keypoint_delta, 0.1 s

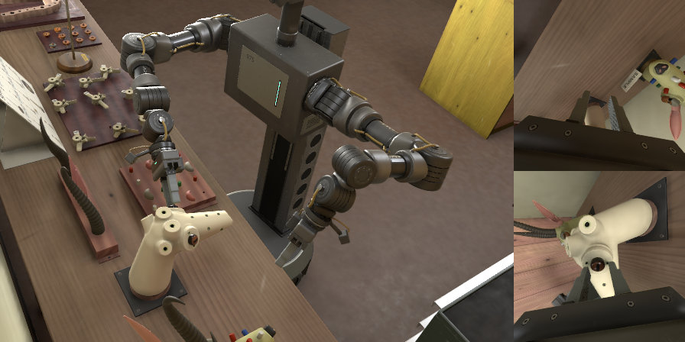R -89 949 863, 31 48 -82, -31 87 39, 34. L 195 958 717, -43 86 -28, -36 -45 -82, 34. Base. Camera 1162, 9 68 72, 99 -13 0

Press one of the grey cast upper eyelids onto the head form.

R497480523503509499487532524 L500500501 B500500500
